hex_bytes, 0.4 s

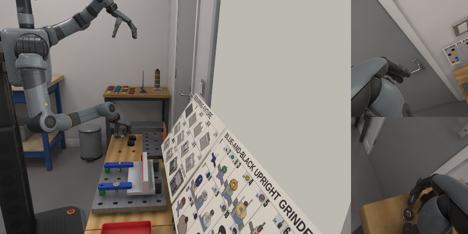R -282 591 1331, 1 100 -1, 71 0 71, 18, tips 17 23 108, 26 70 109, 6 44 75, -13 40 67. L -281 28 1434, 0 100 0, -91 0 -42, 96, tips 17 13 122, 29 -106 123, 6 -107 125, -18 -107 121. Base. Camera 1412, 1 32 95, 100 -4 0

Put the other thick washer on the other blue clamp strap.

7FE80080B8137F681CD0C800800800800800800800800800800800800800800800800800800000800800800800800800800800800800800800800800800
